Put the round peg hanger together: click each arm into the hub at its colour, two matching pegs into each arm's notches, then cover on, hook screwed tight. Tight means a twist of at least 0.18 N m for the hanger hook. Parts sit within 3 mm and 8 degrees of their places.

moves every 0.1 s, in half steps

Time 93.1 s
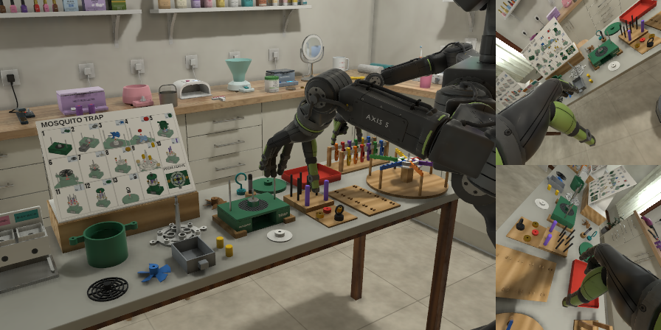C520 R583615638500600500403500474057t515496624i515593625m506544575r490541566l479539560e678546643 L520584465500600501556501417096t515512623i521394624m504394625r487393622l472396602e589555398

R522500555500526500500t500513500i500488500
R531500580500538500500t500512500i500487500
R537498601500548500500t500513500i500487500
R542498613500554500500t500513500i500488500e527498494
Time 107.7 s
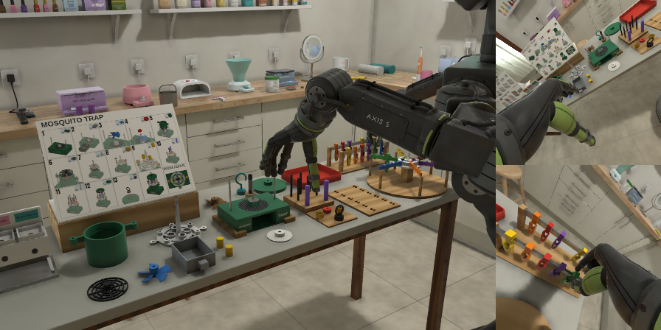C520 R628638705500600500450500586006t515532625i515563625m507543574r490540566l479539559e693555640 L521583465500600501556501417096t515512623i521394624m504394625r487393622l472396602e589555398

Rt500505500i501495500
Rt500505500
Rt500500499
Rt500505498i500496498
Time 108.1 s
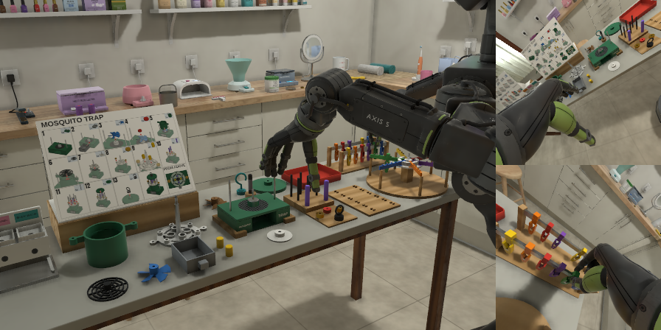C520 R628638705500600500450500586002t515535625i516560626m507543574r490540566l479539559e693555640 L521583465500600501556501417096t515512623i521394624m504394625r487393622l472396602e589555398

Rt501509497i501492497m500500498r500500498l500500498
Rt501513496i501490496m500500497r500500497
Rm500500497l501500497
Rm500500497r500500497
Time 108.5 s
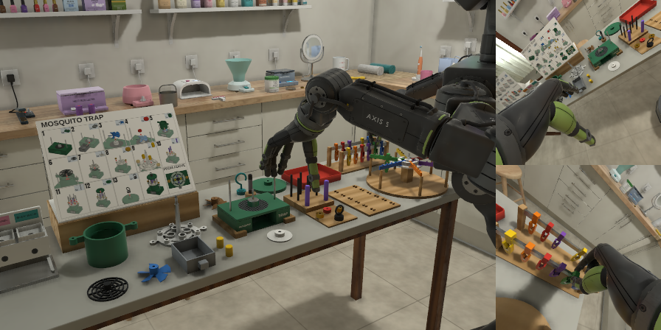C520 R628638705500600500450500586000t515536624i516559625m507543571r490540563l479539557e693555640 L521583465500600501556501417096t515512623i521394624m504394625r487393622l472396602e589555398

Rm500500497r500500497l501501498
Rm500500497l500500498
R500496500m500500497r500500497l500500498
R500484500
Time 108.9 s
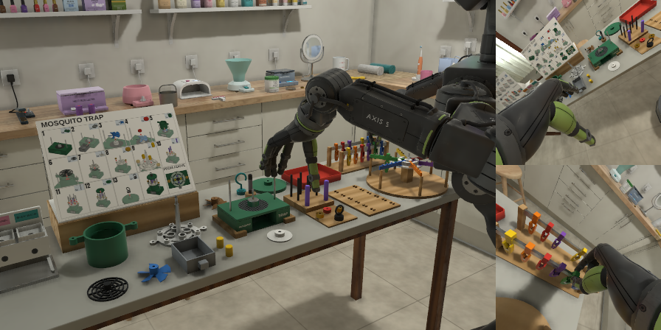C520 R628637705500600500450500586000t515536624i516559625m507544567r490540560l479540554e693555640 L521583465500600501556501417096t515512623i521394624m504394625r487393622l472396602e589555398

R500468500m500500497r500501497l500501498
R499440499
R499418496m500500497r500501498l500501498
R498412489499508499500
